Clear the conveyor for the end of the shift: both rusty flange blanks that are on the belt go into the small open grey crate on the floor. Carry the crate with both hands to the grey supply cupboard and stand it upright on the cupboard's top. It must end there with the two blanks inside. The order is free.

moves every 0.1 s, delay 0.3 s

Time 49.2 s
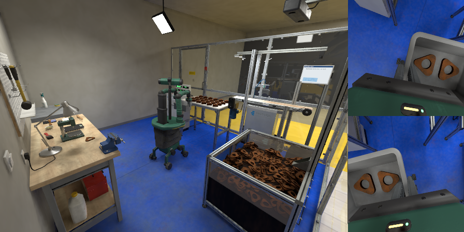C520 R568680881510598514575502434013e516618807 L514680929512598512575499434013e444618873

R500477498e500479500 L498476499e501479500
R500475498e500479501 L498475499e501479501
R500475498e500479501 L499476499e501479501
R499476498e500479501 L498476500e502479501
R499478498e500479500 L498477500e501479500
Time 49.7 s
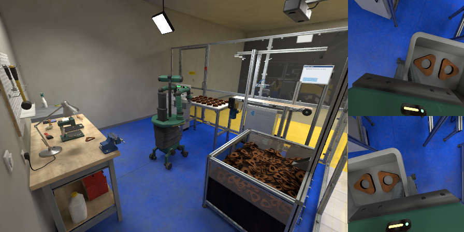C520 R568668881510598514575502434013e516607807 L514668928512598512575499434013e443607872

R500481498e500479500 L498480499e501479500
R500485497e500483500 L498485499e501483500
R499490497e500491500 L498490499e501491501
hold
hold
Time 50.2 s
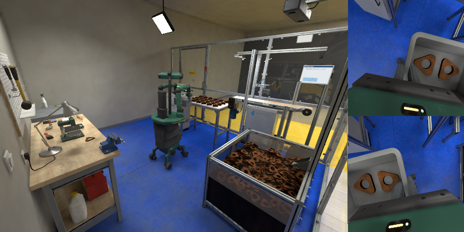C520 R568658881510598514575502434013e516596807 L514658929512598512575499434013e443595872

hold
B501502502
B502507506
R499496499 B503512511
B505516516
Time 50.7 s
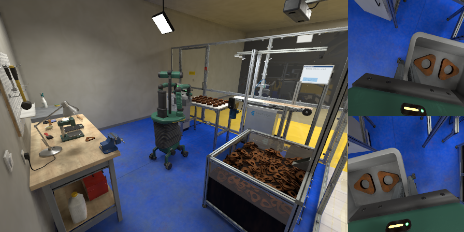C520 R568656881510598514575502434013e516593807 L514656929512598512575499434013e443593873

B507521521
B508527526
B509531530
B510535535
B512540539
